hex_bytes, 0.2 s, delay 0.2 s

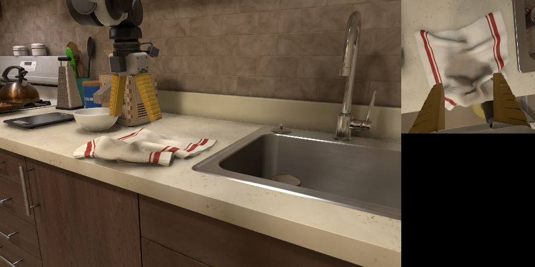R -169 152 725, 4 100 6, 86 0 -50, 111. Camera 1152, 0 25 97, 100 0 0

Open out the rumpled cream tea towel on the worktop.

8F480F93E80879D7EC0BB
